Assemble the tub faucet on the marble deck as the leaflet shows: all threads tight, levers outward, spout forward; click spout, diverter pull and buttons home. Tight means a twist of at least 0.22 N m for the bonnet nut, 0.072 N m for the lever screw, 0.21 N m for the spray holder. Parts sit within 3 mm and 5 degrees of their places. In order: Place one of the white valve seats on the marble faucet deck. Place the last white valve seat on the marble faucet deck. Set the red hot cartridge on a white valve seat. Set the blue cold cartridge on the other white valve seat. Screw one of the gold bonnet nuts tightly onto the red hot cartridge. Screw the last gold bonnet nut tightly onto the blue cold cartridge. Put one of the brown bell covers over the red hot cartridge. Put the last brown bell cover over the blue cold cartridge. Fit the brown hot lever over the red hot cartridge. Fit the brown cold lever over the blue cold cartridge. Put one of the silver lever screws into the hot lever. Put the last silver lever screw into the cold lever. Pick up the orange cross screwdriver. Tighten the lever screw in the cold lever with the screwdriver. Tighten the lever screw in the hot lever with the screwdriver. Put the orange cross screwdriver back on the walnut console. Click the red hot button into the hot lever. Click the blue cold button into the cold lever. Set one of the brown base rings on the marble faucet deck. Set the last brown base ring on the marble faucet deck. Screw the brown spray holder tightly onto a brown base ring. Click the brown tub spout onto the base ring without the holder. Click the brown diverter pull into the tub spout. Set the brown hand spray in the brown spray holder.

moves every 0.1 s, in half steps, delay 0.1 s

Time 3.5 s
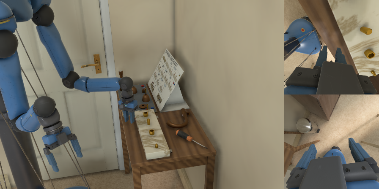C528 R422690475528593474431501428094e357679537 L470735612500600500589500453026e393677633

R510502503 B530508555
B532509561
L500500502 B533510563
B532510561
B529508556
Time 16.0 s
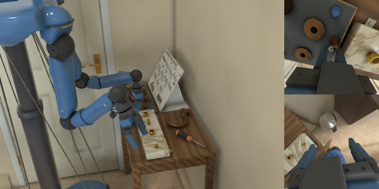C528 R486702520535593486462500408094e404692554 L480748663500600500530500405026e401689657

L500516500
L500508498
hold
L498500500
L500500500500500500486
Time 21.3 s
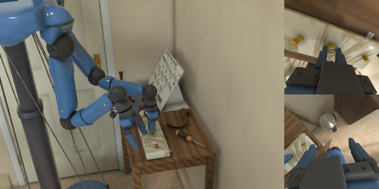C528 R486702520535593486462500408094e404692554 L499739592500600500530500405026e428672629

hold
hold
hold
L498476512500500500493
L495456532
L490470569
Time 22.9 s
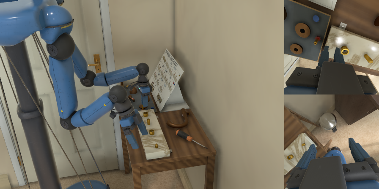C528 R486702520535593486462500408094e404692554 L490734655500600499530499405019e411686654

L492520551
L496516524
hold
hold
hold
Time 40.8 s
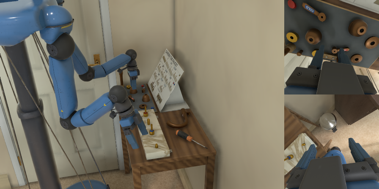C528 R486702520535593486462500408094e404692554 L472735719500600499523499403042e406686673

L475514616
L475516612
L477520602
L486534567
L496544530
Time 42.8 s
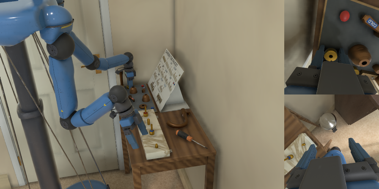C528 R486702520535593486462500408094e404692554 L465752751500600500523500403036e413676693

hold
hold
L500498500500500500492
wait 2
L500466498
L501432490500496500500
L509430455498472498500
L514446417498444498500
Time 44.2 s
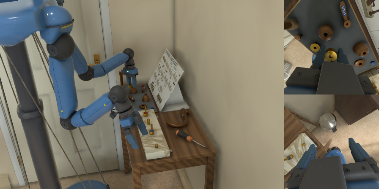C528 R486702520535593486462500408094e404692554 L471735719504600499582497443036e405686675

L522486380492420497500
L522486380492420497500
L522488380492420497500
L522488380492420499500
L522486380490420499500
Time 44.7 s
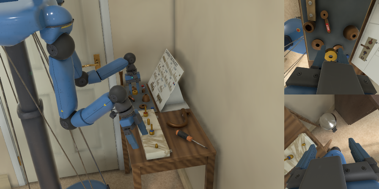C528 R486702520535593486462500408094e404692554 L476731687508600498598493516036e398689663

L522486380488420498500
L522486380488422498500
L521486382490422499500
L521486388490424499500
L518488408490438499500
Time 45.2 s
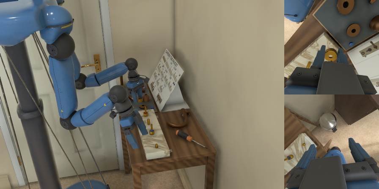C528 R486702520535593486462500408094e404692554 L482727654511599496561496579036e398690656

L514492431492456499500
L508496463494476499500
hold
hold
hold
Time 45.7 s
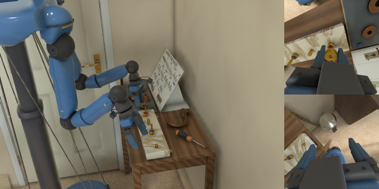C528 R486702520535593486462500408094e404692554 L484726642513599495537500593036e400689653

L517504492
L532512489
L525524492
L511530496
L502522498
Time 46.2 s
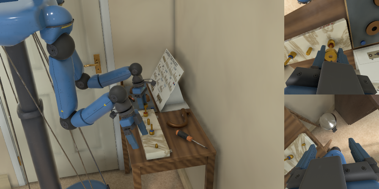C528 R486702520535593486462500408094e404692554 L489730640513599495537500593036e404688652

L500510500
hold
L502500500
L504500499
L504500499
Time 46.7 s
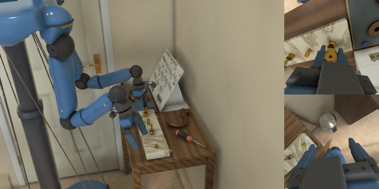C528 R486702520535593486462500408094e404692554 L489732640513599495537500593036e403688652

L502498498502500502500
L502498500501500504500
L500498500503500508500
L500498500504500511500
L498498500504500511500
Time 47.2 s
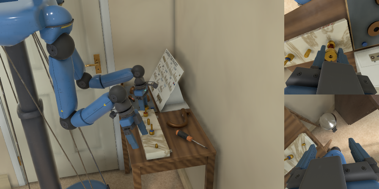C528 R486702520535593486462500408094e404692554 L490732640508600497537500593036e406687652

L498500500504500511500
L498500502503500508500
L496500501503500507500
hold
hold
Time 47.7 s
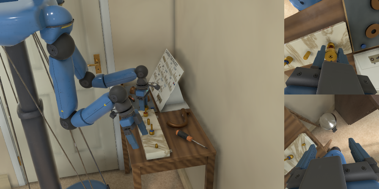C528 R486702520535593486462500408094e404692554 L489732640500600500537500593036e411686651

hold
L500514500
L500528500
L500534500
L500530500
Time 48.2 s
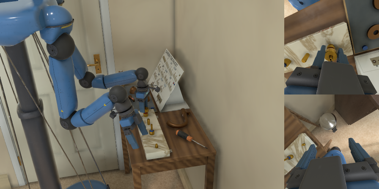C528 R486702520535593486462500408094e404692554 L489736640500600500537500593036e410686651

L500518500
hold
hold
hold
L501504504500548502500
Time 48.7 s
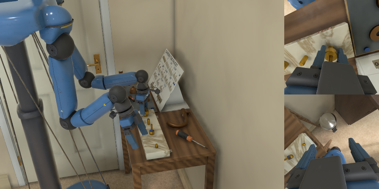C528 R486702520535593486462500408094e404692554 L489739640500600500537500593036e410686651

L505502509500598500500
L507502509500616500500
L511500508500616500500
L514498504500616500500
L514498502500616500500
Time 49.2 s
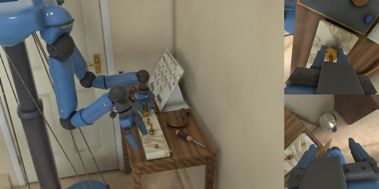C528 R486702520535593486462500408094e404692554 L491740641500600500596500527036e411686651

L512498498500616500500
L513498496500616500500
L509498493500616500500
L507498491500616500500
L505498491500616500500
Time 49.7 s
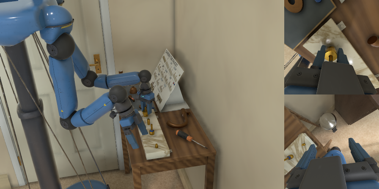C528 R486702520535593486462500408094e404692554 L493740641500600500567500426036e414684651

L503498490500616500500
L501498492500616500500
L499498492500616500500
L499498492500618500500
L499498492500616500500
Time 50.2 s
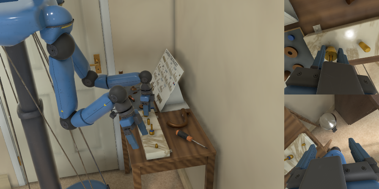C528 R486702520535593486462500408094e404692554 L494740638500600500463500407036e415684650

L497498493500616500500
L495498493500616500500
L495498493500616500500
L493498495500616500500
L490498497500618500500
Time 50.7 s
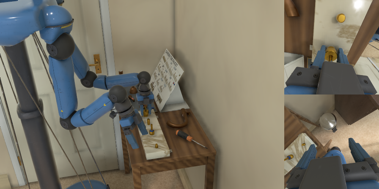C528 R486702520535593486462500408094e404692554 L492740637500600500400500491036e413685649

L490498501500618500500
L490498502500616500500
L491498507500616500500
L493498509500616500500
L497498510500608500500
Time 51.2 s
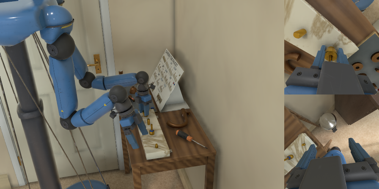C528 R486702520535593486462500408094e404692554 L489740638500600500448500586036e411686650

L499498506500568500500
L500498502500524500500
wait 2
L500498500500500500510
L500498500500500500508
hold
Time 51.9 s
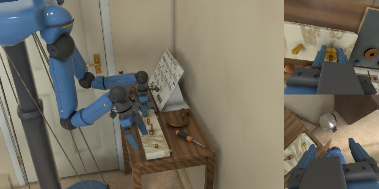C528 R486702520535593486462500408094e404692554 L489740639500600500487500599036e410686650

hold
L500498500500492500500
L510500501500450500500
L518500503500406500500
L514500502500388500500
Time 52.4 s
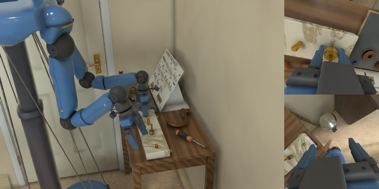C528 R486702520535593486462500408094e404692554 L490740639500600500471500596044e411686650

L504500501500384500500
L500500500500384500500
L498498500500384500500
L498498500500384500500
L498500500500384500500
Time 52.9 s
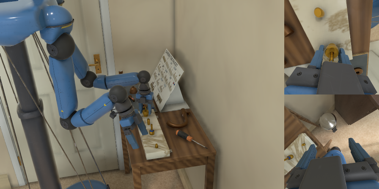C528 R486702520535593486462500408094e404692554 L492740639500600500402500518044e413685650

L500500500500384500500
L500500500500384500500
L500500500500384500500
L500500500500384500500
L500500500500384500500
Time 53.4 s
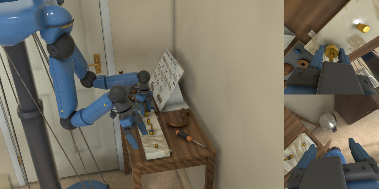C528 R486702520535593486462500408094e404692554 L492740639500600500440500420044e413685650

L500498500500384500500
L500498500500384500500
L500500500500384500500
L500500500500384500500
L500500500500384500500
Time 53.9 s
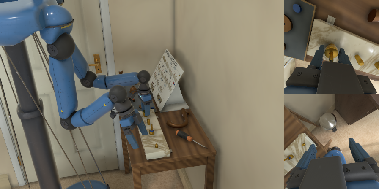C528 R486702520535593486462500408094e404692554 L492740639500600500545500411044e413685650

L500500500500384500500
L500498500500384500500
L500498500500384500500
L498500500500384498500
L498500500500384498500
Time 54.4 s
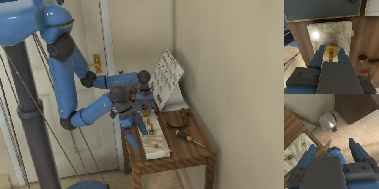C528 R486702520535593486462500408094e404692554 L492740639500600500600500501044e413685650

L500500500500384500500
L500500500500384500500
L500500500500392500486
L500500500500434500500
L500498500500478500500
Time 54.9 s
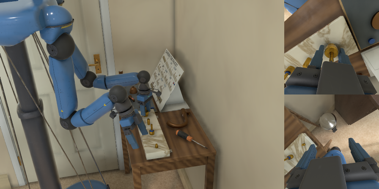C528 R486702520535593486462500408094e404692554 L492740639500600500546500589044e413685650

L500498500500496500500
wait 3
L500500500500500500492
hold
hold
L500500500500550500500
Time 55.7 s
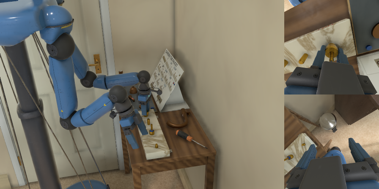C528 R486702520535593486462500408094e404692554 L492740639500600500537500593036e413685650

L500500500500600500500
L500500500500616500500
L500500502500616500500
L500500502500616500500
L500500502500616500500
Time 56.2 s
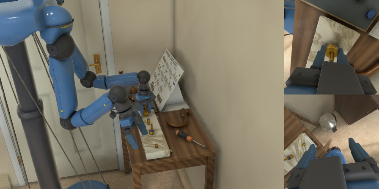C528 R486702520535593486462500408094e404692554 L492740639500600500596500526036e413685650

L500500502500618500500
L502500502500618500500
L502500502500616500500
L502500500500616500500
L502500500500616500500
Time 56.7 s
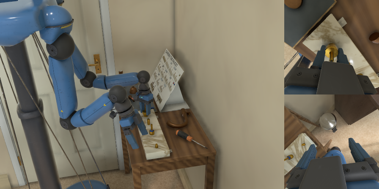C528 R486702520535593486462500408094e404692554 L491740639500600500566500425036e412685650

L502500500500618500500
L502500500500618500500
L502500500500616500500
L502500500500616500500
L502500500500618500500
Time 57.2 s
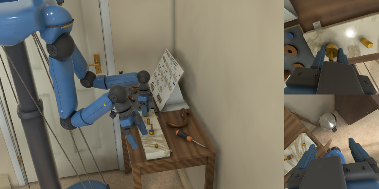C528 R486702520535593486462500408094e404692554 L491740639500600500462500408036e412685650

L502500500500618500500
L502500500500616500500
L502500498500616500500
L502500498500616500500
L502500498500618500500
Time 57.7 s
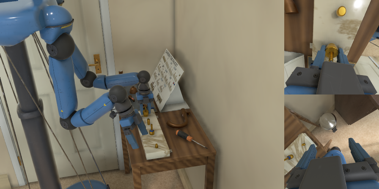C528 R486702520535593486462500408094e404692554 L491740639500600500400500494036e413685650

L500500498500618500500
L500500498500618500500
L500500498500618500500
L500500500500616500500
L500500500500608500500
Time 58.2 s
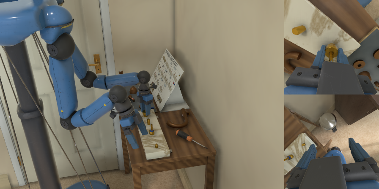C528 R486702520535593486462500408094e404692554 L492740639500600500451500587036e413685650

L500500500500566500500
L500500500500524500500
hold
hold
L500500500500500500510
L500500500500500500508
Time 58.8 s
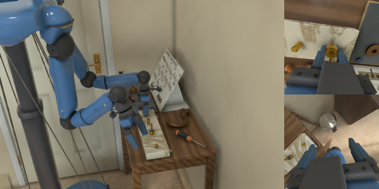C528 R486702520535593486462500408094e404692554 L492740639500600500490500600036e413685650

hold
hold
L500500500500492500500
L500500500500450500500
L500498500500406500500
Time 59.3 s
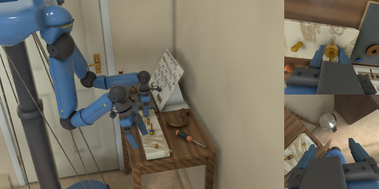C528 R486702520535593486462500408094e404692554 L492740639500600500488500599044e413685650

L498498500500388500500
L498500500500384500500
L500500500500382500500
L500500500500382500500
L500500500500384500500
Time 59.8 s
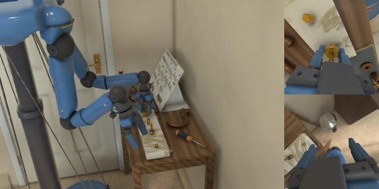C528 R486702520535593486462500408094e404692554 L492740639500600500409500542044e413685650

L500500500500384500500
L500498500500382500500
L500498500500382500500
L500500500500384500500
L500500500500384500500
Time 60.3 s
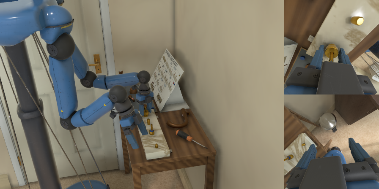C528 R486702520535593486462500408094e404692554 L492740639500600500423500437044e413685650

L498500500500384500500
L498500500500384500500
L500500500500382500500
L500498500500382500500
L500498500500384500500
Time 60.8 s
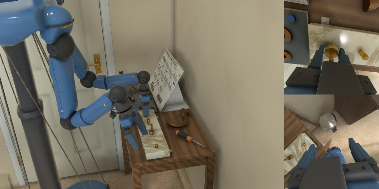C528 R486702520535593486462500408094e404692554 L492740639500600500523500403044e412685650

L500500500500384500500
L500500500500384500500
L500500500500382500500
L500500500500382500500
L500498500500384500500
